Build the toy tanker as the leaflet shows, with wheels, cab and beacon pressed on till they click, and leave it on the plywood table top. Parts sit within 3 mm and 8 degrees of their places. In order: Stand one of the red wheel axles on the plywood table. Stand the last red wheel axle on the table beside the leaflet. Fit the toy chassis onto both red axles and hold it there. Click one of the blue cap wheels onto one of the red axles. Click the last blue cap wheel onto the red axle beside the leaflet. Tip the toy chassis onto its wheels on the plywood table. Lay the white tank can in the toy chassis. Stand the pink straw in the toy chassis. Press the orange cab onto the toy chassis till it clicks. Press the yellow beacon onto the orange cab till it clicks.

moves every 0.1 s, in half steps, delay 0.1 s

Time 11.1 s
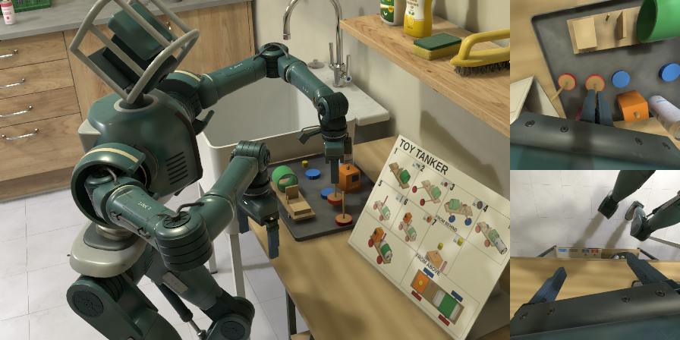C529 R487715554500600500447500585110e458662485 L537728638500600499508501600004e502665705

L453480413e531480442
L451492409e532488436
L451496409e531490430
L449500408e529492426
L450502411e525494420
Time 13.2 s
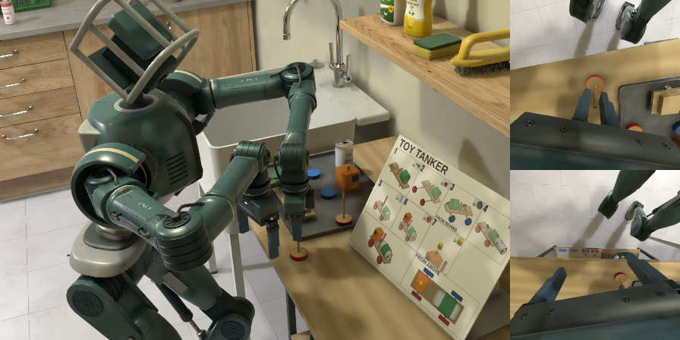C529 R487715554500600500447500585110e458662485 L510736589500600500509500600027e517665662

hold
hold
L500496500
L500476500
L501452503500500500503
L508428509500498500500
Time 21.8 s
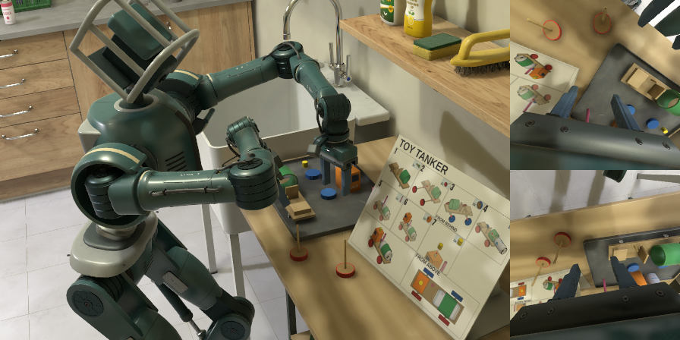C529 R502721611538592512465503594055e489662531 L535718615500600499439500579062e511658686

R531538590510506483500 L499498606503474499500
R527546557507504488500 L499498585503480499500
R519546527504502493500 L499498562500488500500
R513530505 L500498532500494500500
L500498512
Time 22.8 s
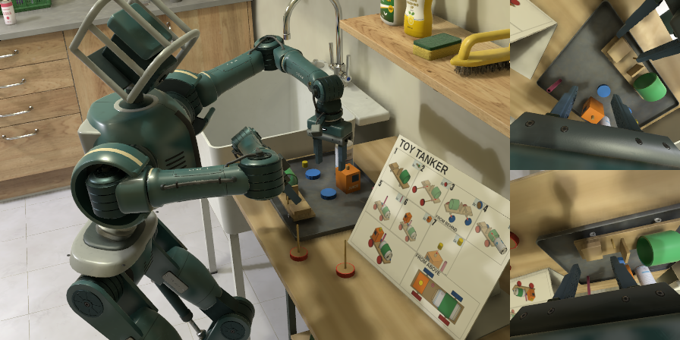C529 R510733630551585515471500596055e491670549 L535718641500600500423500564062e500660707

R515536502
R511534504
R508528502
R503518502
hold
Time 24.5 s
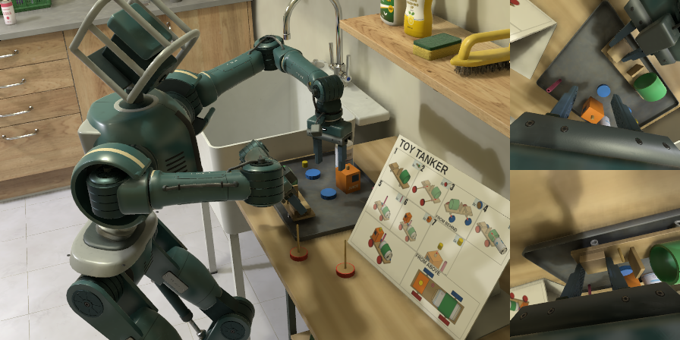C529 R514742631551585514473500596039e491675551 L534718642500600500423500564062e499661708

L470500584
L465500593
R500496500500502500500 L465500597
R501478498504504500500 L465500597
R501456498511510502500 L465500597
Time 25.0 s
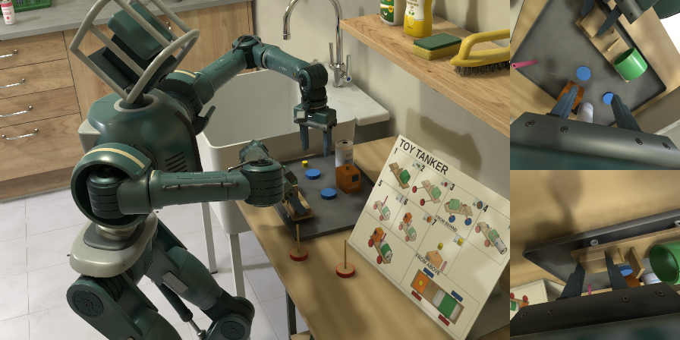C529 R514741631551585514474500596039e491675551 L525718667500600500423501564062e477667728

R499442486525526505500 L464500595
R497440473541540510500 L467500589
R500448463549546512500 L472500572
R500460461549548515500 L482500552
R500468461548548516500 L491500527
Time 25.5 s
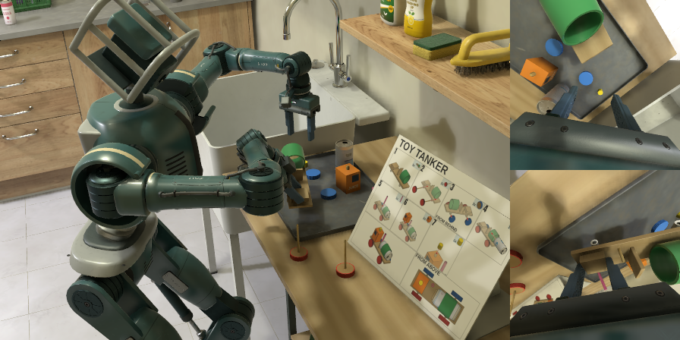C529 R514727625551582525504469595039e490676534 L517718689500600499423501564062e457674735

R500472461549548519500 L497500510
R500472461551546520500
R499474462550546522500
R499476462549544524500
R499478462550544526500
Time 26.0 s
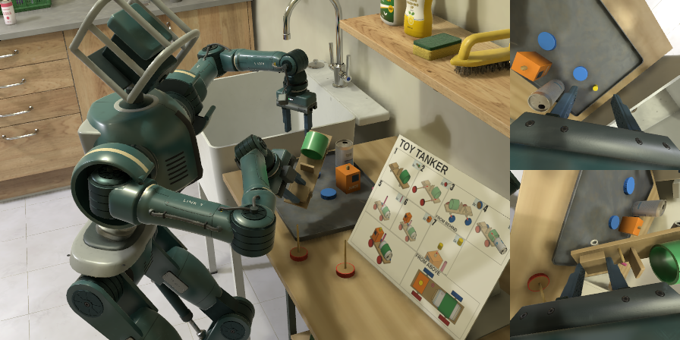C529 R514720614551577539548437561039e483687516 L516718692500600500423500564062e456674736

R499478462550542526500
R499476462550542529500
R499476462549540531500
R500476461548540532500
R501478459548538532500
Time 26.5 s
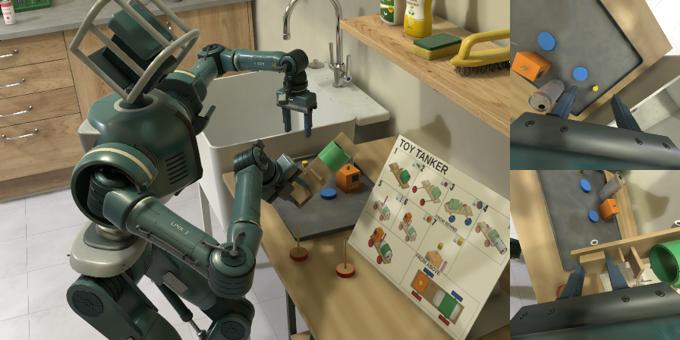C529 R513715604550569552576436511039e473696505 L516718692500600500423500564062e456674736

R499478458549538535500
R501478454548536537500
R501480450548534537500
R501494445547532539500
R500510447544530537500
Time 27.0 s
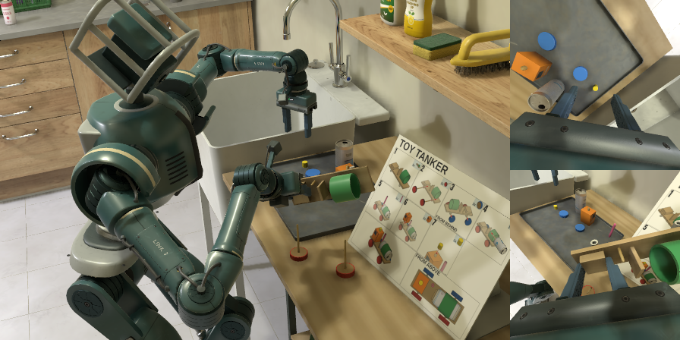C529 R513709592549559563587471460039e458704493 L516718692500600500423500564062e456674736

R499528465532520525500
R499540486517510514500
R499528497506504506500
R500510500
hold
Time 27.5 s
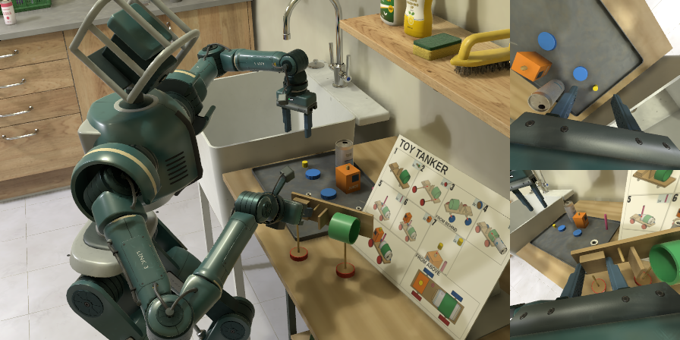C529 R513716584549553570582500442039e445709487 L516718691500600500423500564062e456674736

hold
R484502500
R466504499498502499500
R463510497
R469514498499502502500
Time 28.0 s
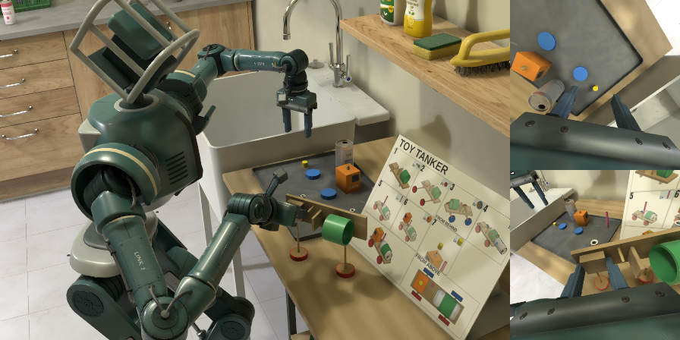C529 R508717584550553568581499441039e442710486 L516718691500600500423500564062e456674736

R482518499499502502500
R493516500
R498514499
R501512498
R500508500
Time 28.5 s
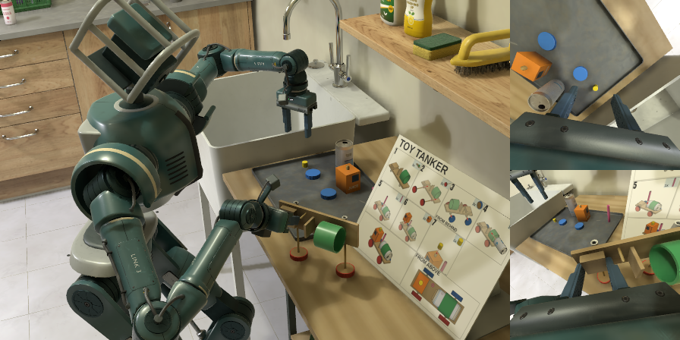C529 R505721584550554568581500441039e439711486 L516718691500600500423500564062e456674736

hold
hold
hold
R500514500
R501532498
R501542498
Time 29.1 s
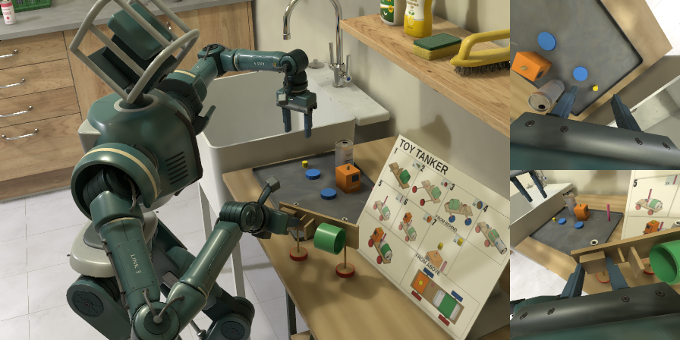C529 R505724584550554568581499441039e437712486 L516718692500600500423500564062e456674736

R500544500
R500546500
R500546500e487508502
R500542500
R498534499
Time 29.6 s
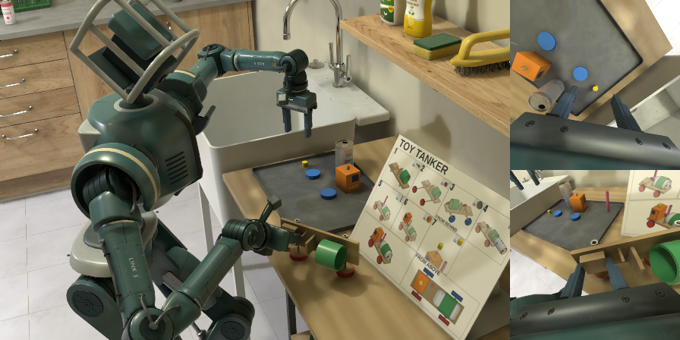C529 R505736584550554568581499441039e434716487 L516718691500600500423500564062e456674736

R498520499
hold
hold
hold
L505514496498486499500
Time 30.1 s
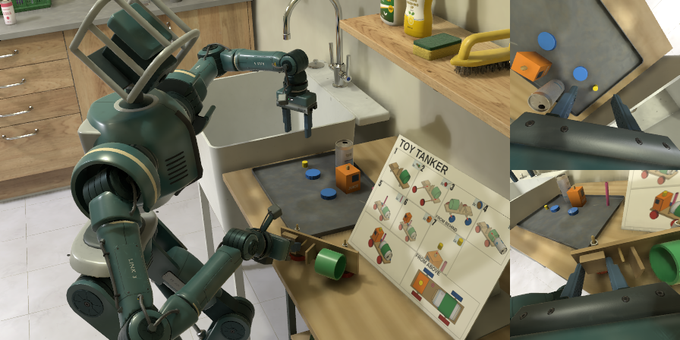C529 R505739583550554568581499441039e433716487 L516718691500600500423500564062e456674736

L512528491494472499500
L519534488490456497500
L520534486486444496500
L520532486485438498500
L519528488484436500500
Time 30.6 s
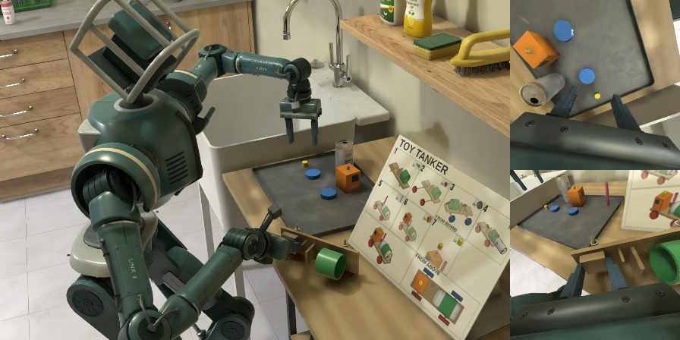C529 R505739583550554567581499441039e433716487 L520726688504600491404506527062e457674736

L519528488483434502500
L517530487483434502500
L514534487482438503500
L510540490482442503500
L507542492486458504500
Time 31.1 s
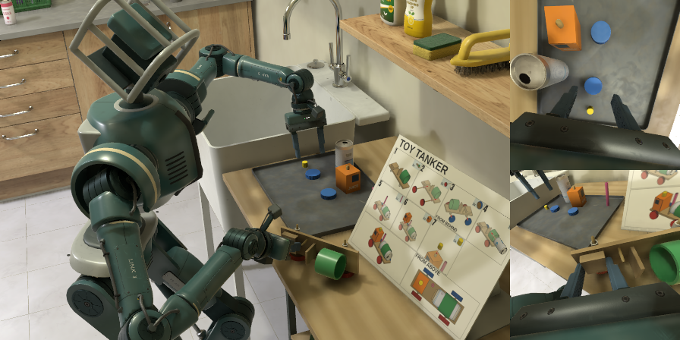C529 R505739583550554567581499441039e433716487 L524734685509598481404504474062e456674736

L504536493491474504500
L502522497
hold
L500500500
hold
L500502500
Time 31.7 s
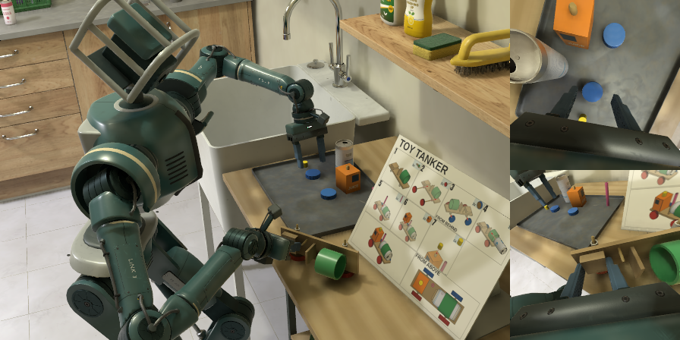C529 R505739583550554567581499441039e433716487 L525740684510597477409500458062e456674736

L503518502
L506536501499498497500
L507544500
L504540498
L503524499
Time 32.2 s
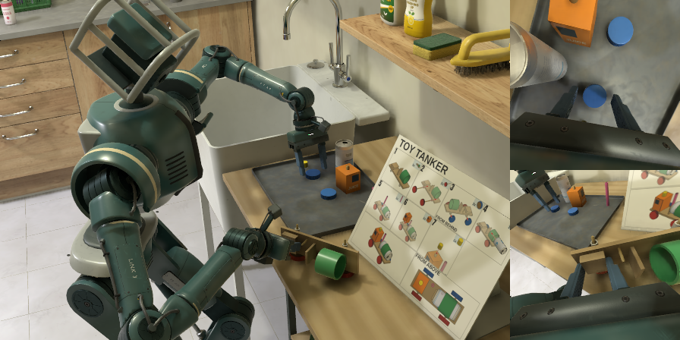C529 R505739583550554567581499441039e433716487 L526747685512597477410501457062e458674735

L500508500
hold
L498500499500500500470
L500500500
hold
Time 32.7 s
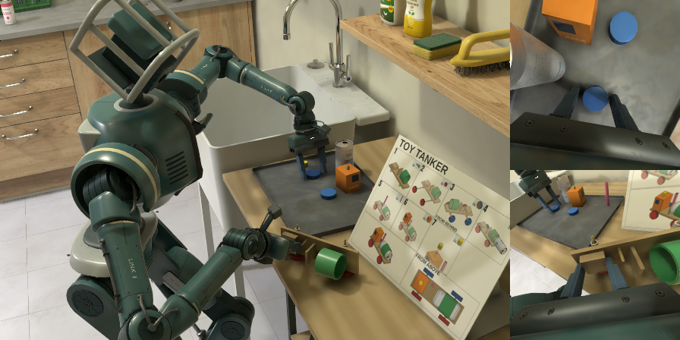C529 R505739583550554567581499441039e433716487 L526749684512597477410501457052e459674735

hold
hold
hold
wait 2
L499478497
L499456490
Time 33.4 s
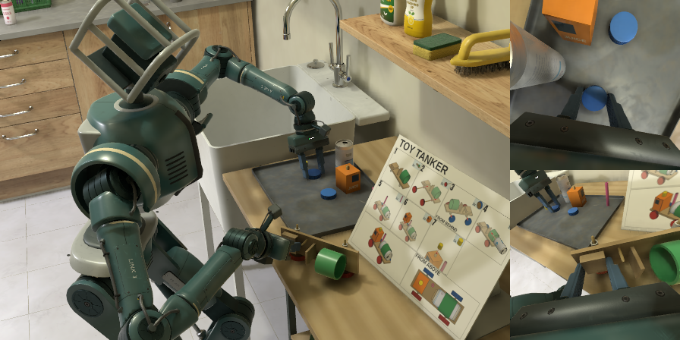C529 R505739584550554567581499441039e433716487 L526748684512596477410501457043e458674735

L492444465
L487442439
L481448420
L479456409
L476462405499502502500
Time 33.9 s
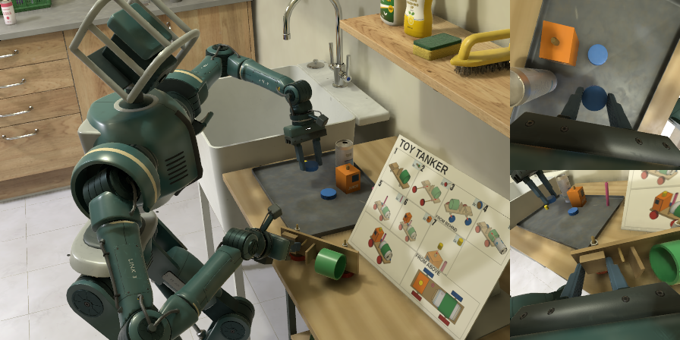C529 R505739583550554567581499441039e433716487 L523734668512597477410501457043e464673734

L477466404
L477470404e570482467
L478472402e577478459
L478472402e579474451
L477474404e578476445
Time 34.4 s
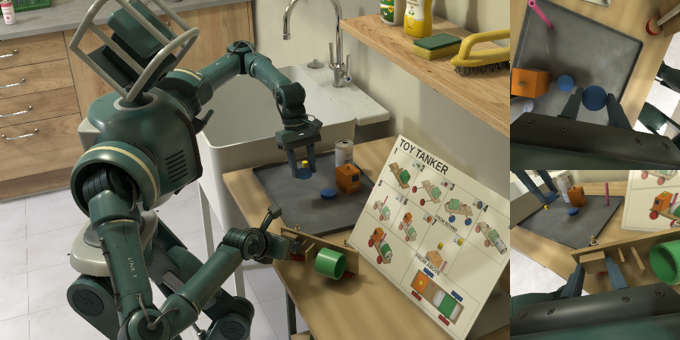C529 R505739583550554567581499441039e432716487 L517726642511597477409501458043e483668724

L475474403e578474437
L477474404499500502500e576472424
L478474402e572470419
L479474400e567472407
L476478401e559472405
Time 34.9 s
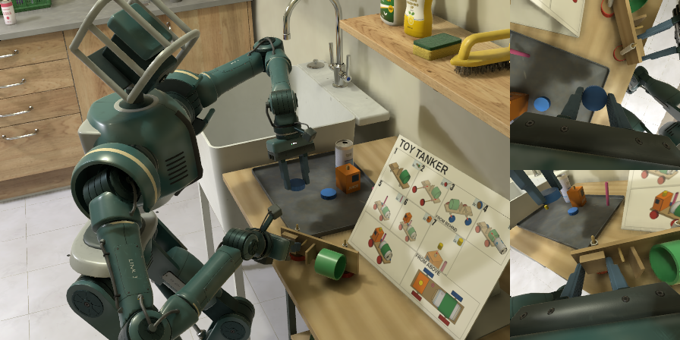C529 R505739583550554567581499441039e433716487 L511719616511597477409500458043e503661703

L476484401
L479496405
L481512413
L486528444
L493536475
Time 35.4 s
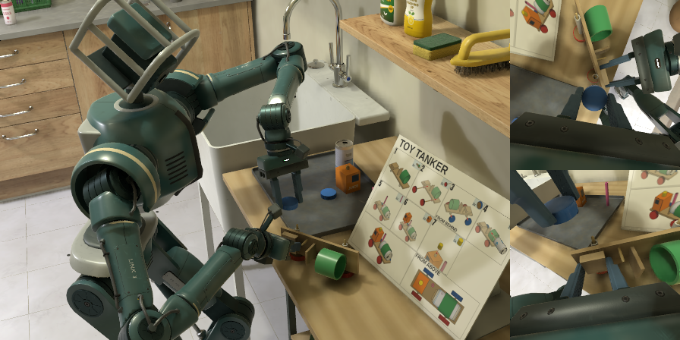C529 R505739583550554567581499441039e433716487 L506719593511597477409500458043e513658679

L499526495
hold
L500502500
hold
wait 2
L512500491
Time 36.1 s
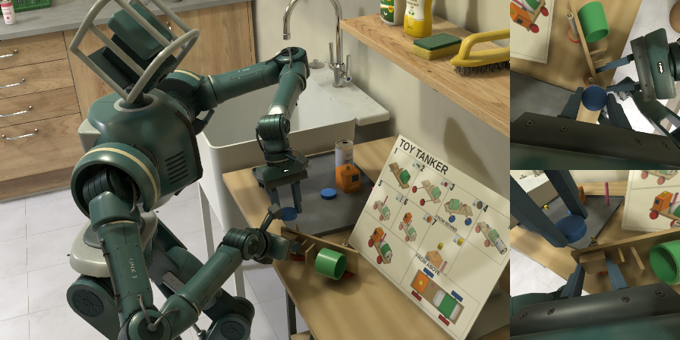C529 R505739583550554567581499441039e433716487 L505723592511597476409500458043e514660678

L522502482503500499500
L524508479
L520512481503500499500
L512512491501500498500
L504512498
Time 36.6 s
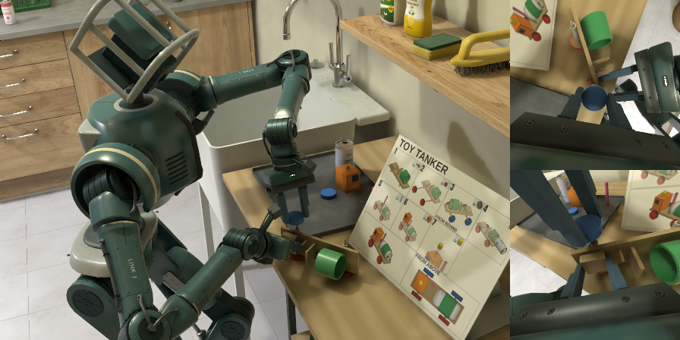C529 R505739583550554567581499441039e433716487 L510725588511597478409501458043e515661673

L500512500
L500510500
L500506500
hold
hold
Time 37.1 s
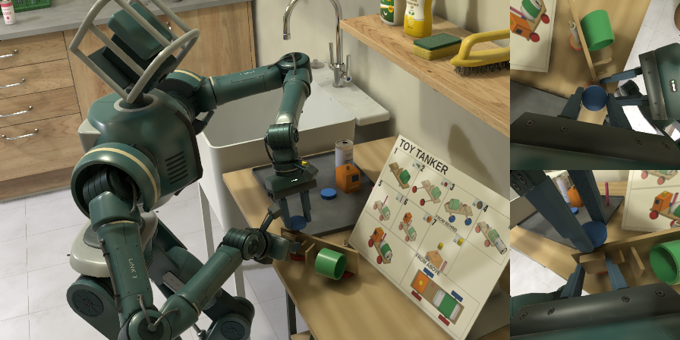C529 R505739583550554567581499441039e433716487 L511727588512597478409501458043e515662673

L500506500
L500514500e500500496
L501518498
L501518498
L500526500
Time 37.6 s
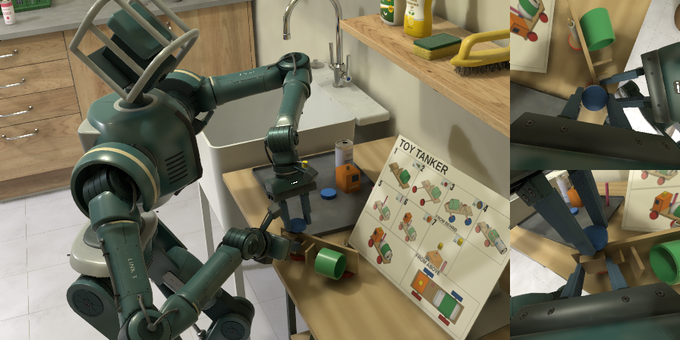C529 R505739584550554567581499441039e433716487 L511729588512597478409501458043e515662673

L500532500
L500534500
hold
hold
L500516500502500501500
L502504501500500500518
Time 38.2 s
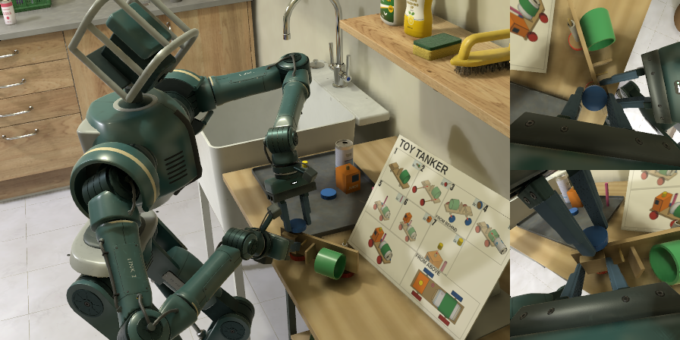C529 R505739584550554567580499441039e433716487 L510729588512597477409502458043e515663673

L500500500
L500500500
hold
L501494503
L500474504500498500500
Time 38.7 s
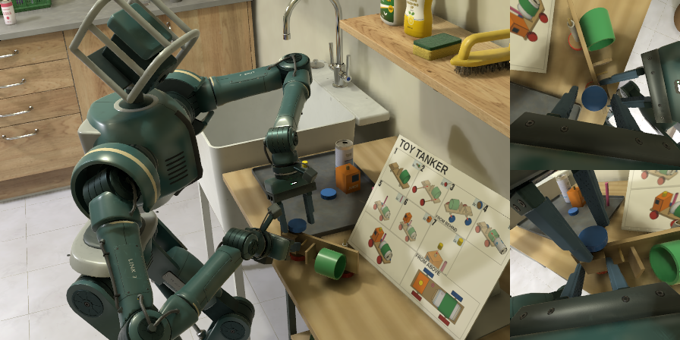C529 R505739583550554568581499441039e433716487 L510729588512597477409502458061e515663674

L502454513500494500500
L512454544501480503500
L524466578504464505500
L533486600504452505500e471488582
L536504606504444505500e466498587
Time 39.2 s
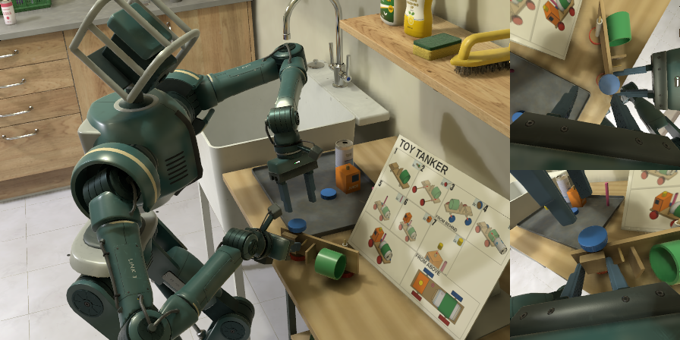C529 R505739584550554568581499441039e433716487 L514720600514597481419501442061e512659682

L537516609502438504500e462508582
L538520610503436502500e460512578
L539522608503434499500e456516576
L539524608501434498500e453520570
L538528607501436498500e451520564
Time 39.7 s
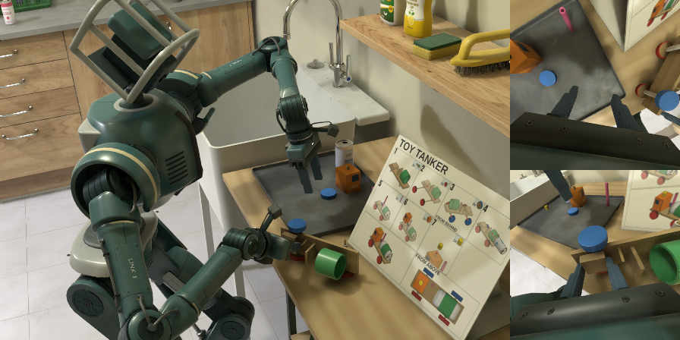C529 R505739583550554568581500441039e433716487 L525725632521598494470500405061e499662708

L537532604500440496500e452522555
L538540598500446496500e456524548
L534550584499454495500
L524554555500470496500
L515550527501484498500
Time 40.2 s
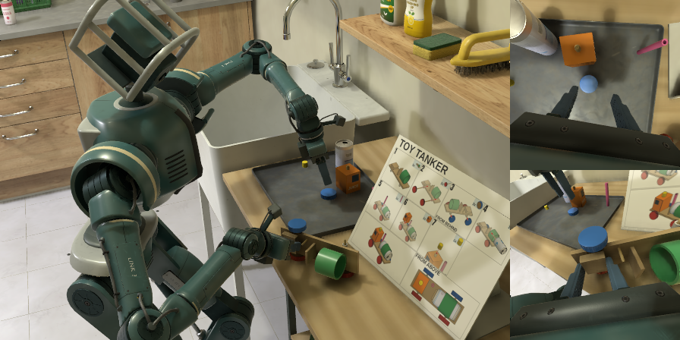C529 R505739584550554567581499441039e432716487 L533736655525597504514500401061e489668720

L508530507501492498500
hold
hold
hold
L503518502500502500500
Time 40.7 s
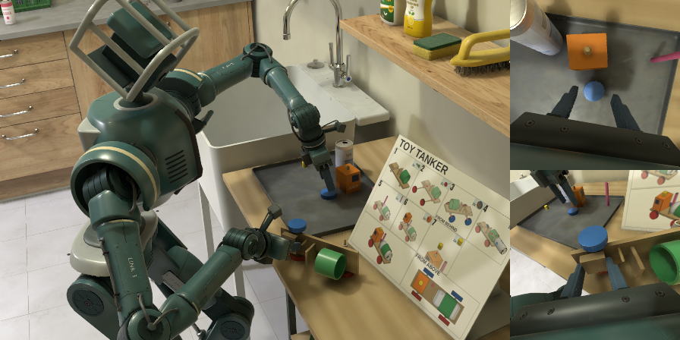C529 R505739583550554567581499441039e432716487 L534740656525597505518500402061e489669719

L506534506
L506542506
L505538503498500499500
L502526501
hold
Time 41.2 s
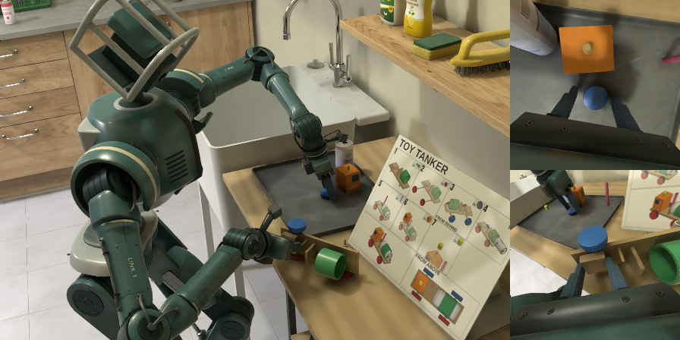C529 R505739583550554567581499441039e432716487 L536749657526597504517500402061e490672719

hold
L500498500500500500472
hold
hold
hold
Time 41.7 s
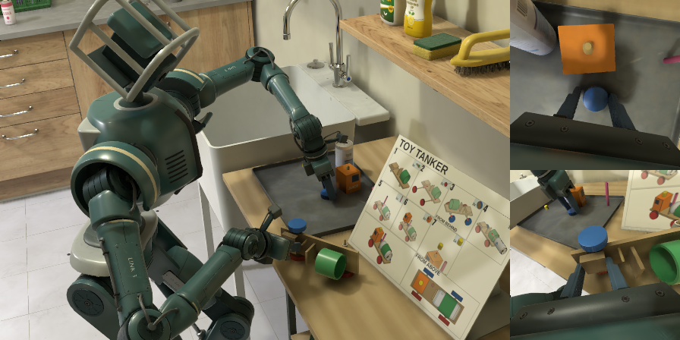C529 R505739583550554567581499441039e432716487 L536749657526597504517500402044e490672719

hold
hold
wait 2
L500478496
L501454487
L498438460e520470481
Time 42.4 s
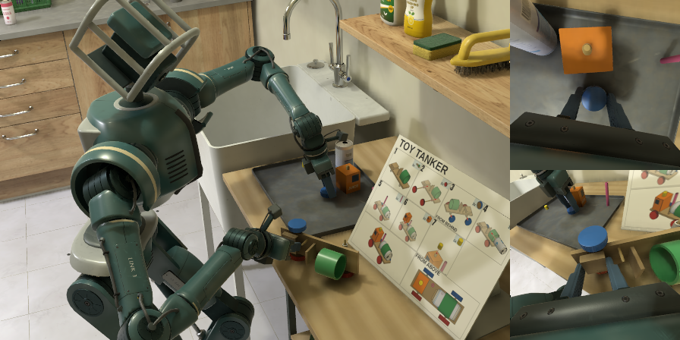C529 R505739584550554567581499441039e432716487 L536744656526597504517500402043e490671719

L496438431
L496446410
L496456399
L495462396
L495464393e554476411
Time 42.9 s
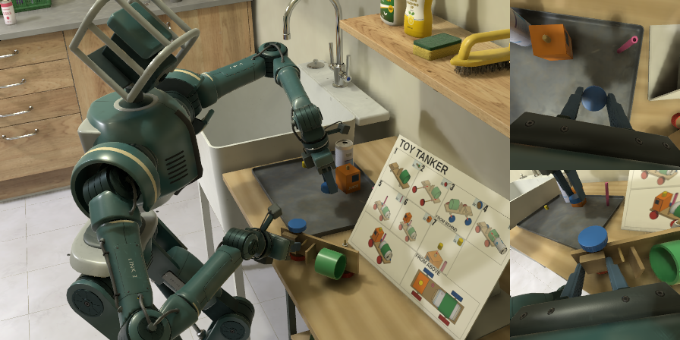C529 R505739583550554567581499441039e433716487 L535731633526597505517500402043e504664702

L495468393e547476407
L496470394e540478403
L495470393e533480399
L496470394
L496470394500502500500
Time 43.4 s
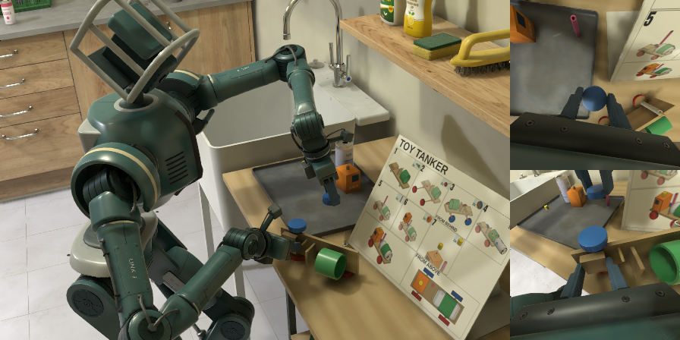C529 R505739583550554567581499441039e433716487 L534722604526597505518500402043e514659676

L495472393
L494476390500500500500
L496480391
L496492394
L496506403
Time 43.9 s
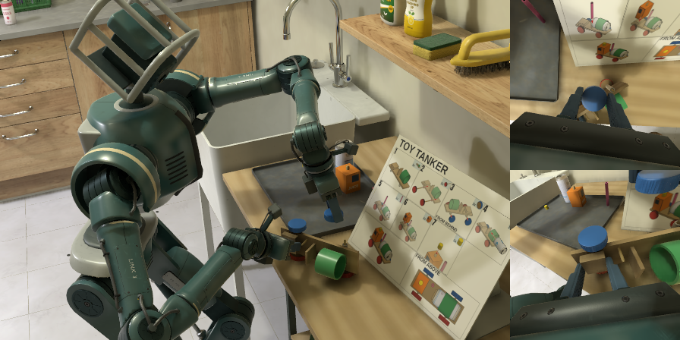C529 R505739583550554567581499441039e433716487 L532717575525597505517501402043e514657647

L496526435
L499540469
L502530492
hold
hold
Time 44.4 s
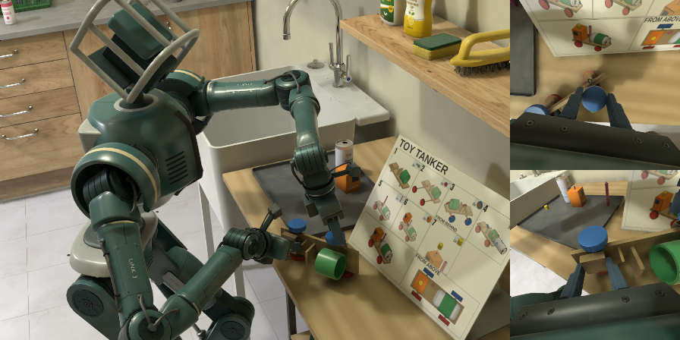C529 R505739584550554568581499441039e433716487 L532723566526597505517500401043e513661638

hold
hold
L508500507
L516500512499500502500
L522502517
L522504517
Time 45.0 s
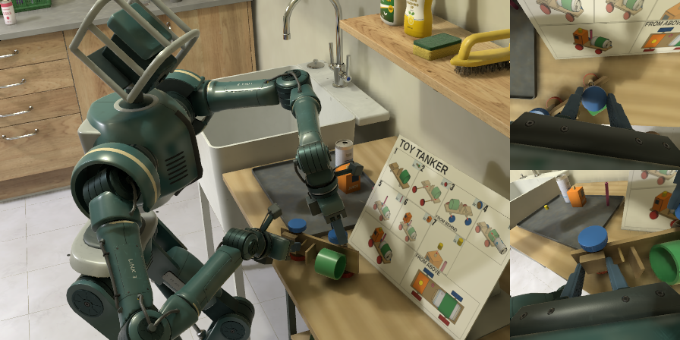C529 R505739583550554567581499441039e433716487 L534723568525597504517500401043e513662639

L518508513
L513512510
L508512507
L503512502
L500510500
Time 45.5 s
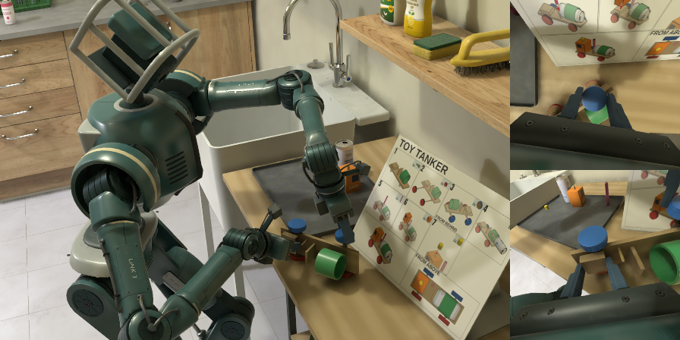C529 R505739583550554567581499441039e433716487 L538726571525597504517500401043e514663642

L498510499
hold
L500502500
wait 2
L500508500
L500516500
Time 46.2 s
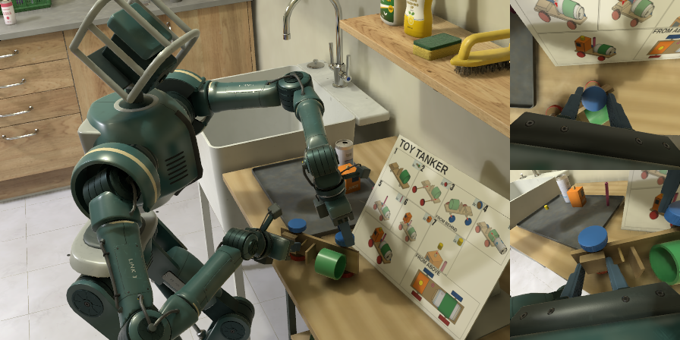C529 R505739583550554567581499441039e433716487 L538727571525597504517500401043e514664642

L500518500
L500520500
L502528501499500502500
L502534501
L502536501
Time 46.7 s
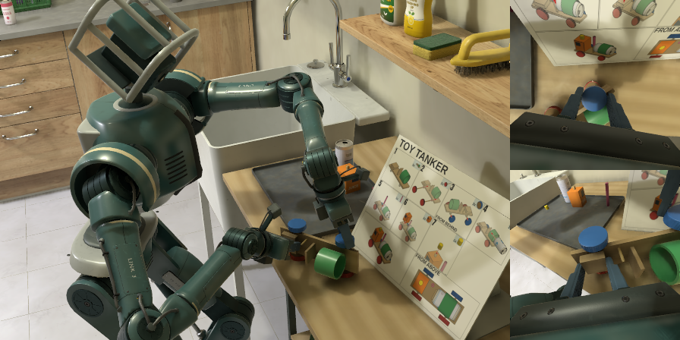C529 R505739584550554567581499441039e433716487 L538728571525597503517499402043e515665642

hold
hold
L502518501
L502504501500500500517
L500500500
hold
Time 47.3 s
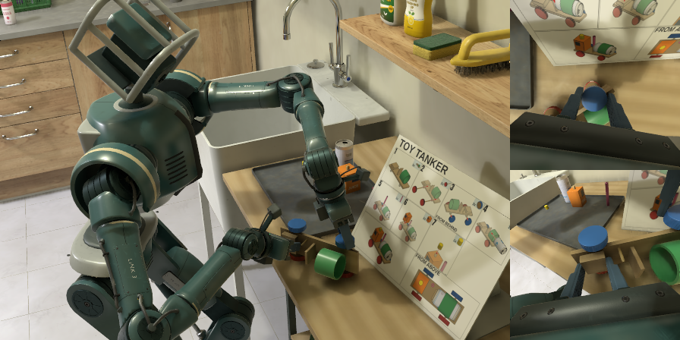C529 R505740584550554568581500441039e433716487 L538729571526597503517499402052e515665642

hold
L500494500
L499476502502502501500
L498454511503506502510
L500444544510516503500
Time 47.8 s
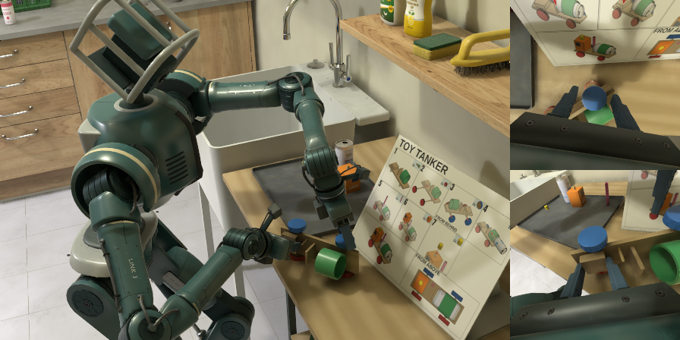C529 R505739583550554568581499441039e433716487 L538725571525597504516500401060e514662643

L504450581519528504500
L509462604526536508500e502464568
R500496500 L511476613529542510500
R501480498496498495500 L514486616531548514500
R504462498490492490500 L512490620534552517500
